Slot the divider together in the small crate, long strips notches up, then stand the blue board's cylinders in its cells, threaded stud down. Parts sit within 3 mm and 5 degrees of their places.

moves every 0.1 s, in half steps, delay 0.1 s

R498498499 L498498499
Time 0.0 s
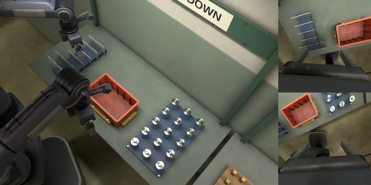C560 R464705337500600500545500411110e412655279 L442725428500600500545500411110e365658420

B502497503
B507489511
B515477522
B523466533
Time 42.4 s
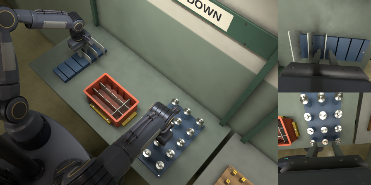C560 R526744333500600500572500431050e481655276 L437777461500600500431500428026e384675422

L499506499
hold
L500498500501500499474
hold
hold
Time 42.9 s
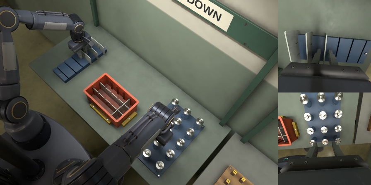C560 R526744333500600500572500431050e481655276 L437778461500600500431500428026e384676422

hold
hold
hold
hold
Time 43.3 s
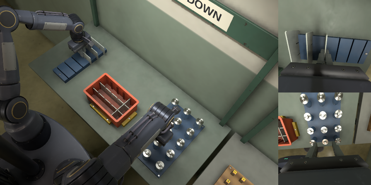C560 R526744333500600500572500431050e481655276 L437778461500600500431501428002e384676422

hold
L499486499
L500468497
L502442493500492500500
L505422487500484500500
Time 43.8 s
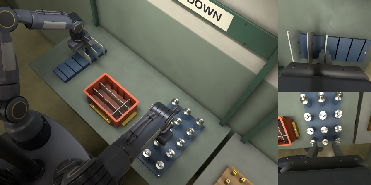C560 R526744333500600500572500431050e481655276 L438774461501600500431501428002e383673420

L509404483500474500500
L512402475499468501500
L521416464499462501500
L527442453500462500500
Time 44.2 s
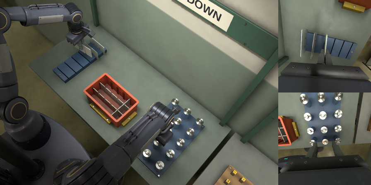C560 R526744333500600500572500431050e481655276 L439757457500600500444500417002e381668414

L535468441500462500500
L538486433500462500500
L541496430500462500500
L543496429500460500500
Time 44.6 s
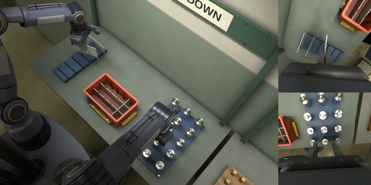C560 R526744333500600500572500431050e481655276 L446749446500600501468500405002e383663408

L543498429499462499500
L541500430499462499500
L541498430499462499500
L540498429500462500500
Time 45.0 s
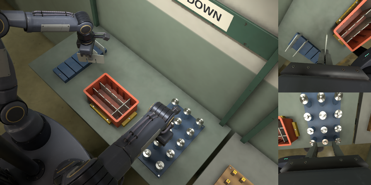C560 R526744333500600500572500431050e481655276 L456749430500600500498500400002e388661404

L540498429500462500500
L541498430500462500500
L543498429499460499500e531500492
L541498430499460499500
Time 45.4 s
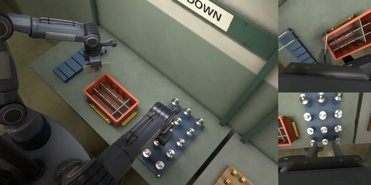C560 R526744332500600500572500431050e481655276 L465749416500600501525501403002e394660401

L541498430500460500500
L541498430500462500500
L541498430500462500500
L540500432499462499500
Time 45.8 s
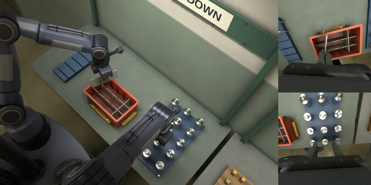C560 R526744332500600500572500431050e481655276 L474748402500600500551501414002e402660397

L537510437499464499500
L533524444499470499500
L522530462501480499500
L510528479501488499500
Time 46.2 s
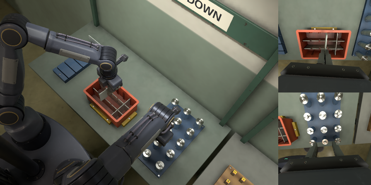C560 R526744332500600500572500431050e481655276 L481752389500600500569500428002e411661393

L502516493
hold
hold
hold
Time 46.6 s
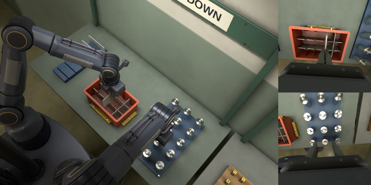C560 R526744332500600500572500431050e481655276 L482755388500600500572500430002e412662393

hold
hold
L496498501
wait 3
L499510501
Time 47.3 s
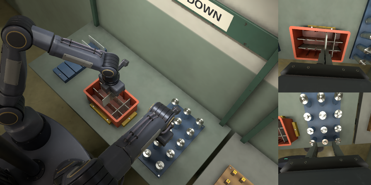C560 R526744332500600500572500431050e481655276 L482755388500600500572500430002e411661393

L499520501500498500500
L497530500
L497534500
L497538500
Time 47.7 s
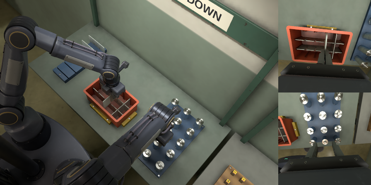C560 R526744332500600500572500431050e481655276 L482760388500600500572500431002e414663394

L497540500
L497548500
L497554500
L497554500
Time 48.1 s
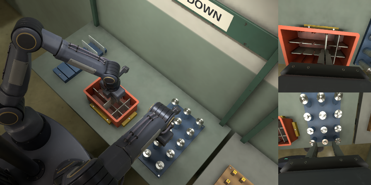C560 R526744332500600500572500431050e481655276 L482770388500600500572500431002e419666395

L497546500
L497534500
L499520499
L499510499
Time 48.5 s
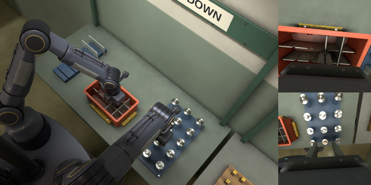C560 R526744332500600500572500431050e481655276 L482778388500600500572500431002e422668395

hold
hold
L497500500500500500524
hold
hold
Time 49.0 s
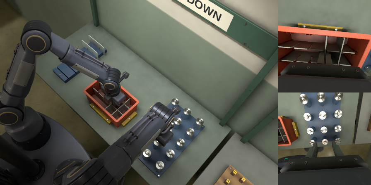C560 R526744332500600500572500431050e481655276 L482778388500600500572500431002e423668395

hold
hold
hold
hold
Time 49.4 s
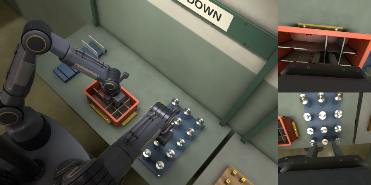C560 R526744332500600500572500431050e481655276 L482778388500600500572500431026e423668395

hold
hold
L499488499
L497472500500502500500
